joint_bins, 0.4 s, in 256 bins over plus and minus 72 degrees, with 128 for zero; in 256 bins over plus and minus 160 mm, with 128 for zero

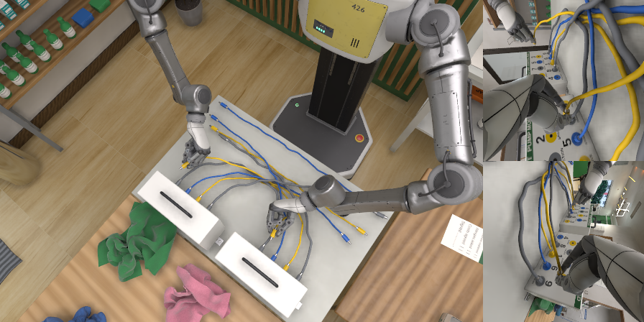R joints 72 65 -118 103 -47 -35 75, 654 -242 116, 80 -22 -56, 26 96 -1, 1, tips 17 39 133, 17 63 134, 7 48 68, -11 46 60. L joints 61 50 -104 93 -41 -31 62, 681 129 69, 82 13 -56, -16 99 0, 1, tips 17 -38 133, 17 -62 134, 7 -49 67, -11 -47 60. Torso joints 794. Base. Camera 852 227 1252, -25 -26 -93, -56 83 -8

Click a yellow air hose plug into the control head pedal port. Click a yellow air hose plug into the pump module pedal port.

125 126 147 105 63 158 185 0 128 128 128 128 128 128 128 128 128 128 128 128 104 114 176 101 92 177 127 0 128 128 128 128 128 128 128 128 128 128 128 128 127 128 128 128
